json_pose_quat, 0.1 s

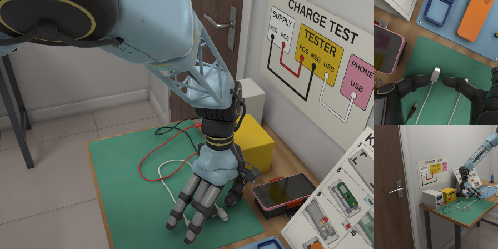R 685 -71 20, 2 -19 -98, -88 -47 7, 28, tips 0 -27 158, 30 124 157, 0 25 160, -30 125 157. Camera 480 -601 692, 18 78 -60, 97 -22 0
{"arm": {"position": [0.685, -0.071, 0.020], "rotation": [0.078, 0.855, -0.509, 0.058], "gripper": 0.028, "thumb": [0.000, -0.027, 0.158], "index": [0.030, 0.124, 0.157], "middle": [0.000, 0.025, 0.160], "ring": [-0.030, 0.125, 0.157]}}

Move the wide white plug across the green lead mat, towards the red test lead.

{"arm": {"position": [0.685, -0.072, 0.008], "rotation": [0.078, 0.855, -0.510, 0.059]}}
